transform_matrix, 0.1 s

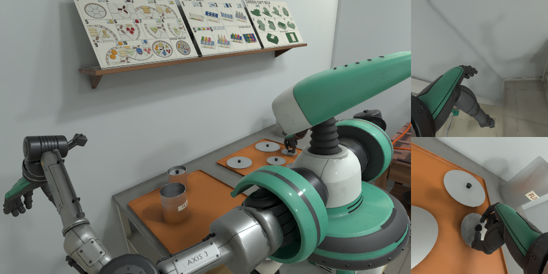R 511 -624 15, 3 -1 -100, 87 -49 3, 14, tips 17 27 106, 17 68 108, 7 44 74, -10 40 66, -22 39 59. L 469 575 293, 1 0 -100, -85 -53 -1, 96, tips 15 21 118, 21 -114 119, 4 -115 120, -12 -115 117, -28 -112 97. Base. Camera -188 558 664, 73 -58 -37, -64 -76 -7
right matrix: 0.489 0.872 0.029 0.511 0.872 -0.489 -0.014 -0.624 0.002 0.032 -0.999 0.015; gripper: 0.014; thumb: 0.017 0.027 0.106; index: 0.017 0.068 0.108; middle: 0.007 0.044 0.074; ring: -0.010 0.040 0.066; little: -0.022 0.039 0.059
left matrix: 0.528 -0.849 0.006 0.469 -0.849 -0.528 0.002 0.575 0.001 -0.006 -1.000 0.293; gripper: 0.096; thumb: 0.015 0.021 0.118; index: 0.021 -0.114 0.119; middle: 0.004 -0.115 0.120; ring: -0.012 -0.115 0.117; little: -0.028 -0.112 0.097
base: 0.000 0.000 0.000

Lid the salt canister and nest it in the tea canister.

right matrix: 0.489 0.872 0.029 0.511 0.872 -0.489 -0.014 -0.625 0.002 0.032 -0.999 0.011; gripper: 0.008; thumb: 0.017 0.031 0.106; index: 0.017 0.063 0.108; middle: 0.007 0.044 0.073; ring: -0.010 0.040 0.065; little: -0.021 0.039 0.059
left matrix: 0.528 -0.849 0.006 0.470 -0.849 -0.528 0.002 0.575 0.001 -0.006 -1.000 0.292; little: -0.028 -0.113 0.096
